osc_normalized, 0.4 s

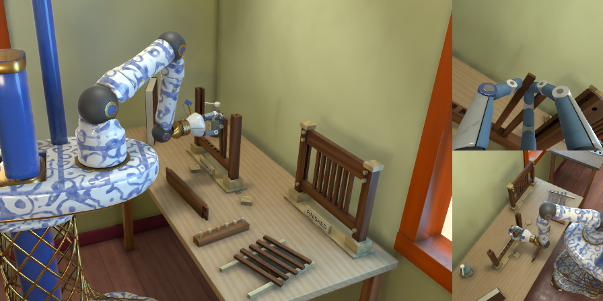R 527 308 942, 96 27 0, 27 -96 6, 9, tips 0 -18 147, 6 7 144, -7 7 144. Base. Camera -12 -1296 1635, 30 85 -44, 95 -32 4

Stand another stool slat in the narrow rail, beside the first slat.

[0.001, 0.002, -0.067, 0.000, 0.000, 0.000, 1.00, 0.000, 0.000, 0.000, 0.000, 0.000, 0.000, 0.000, 0.000, 0.000, 0.000, 0.000, 0.000]
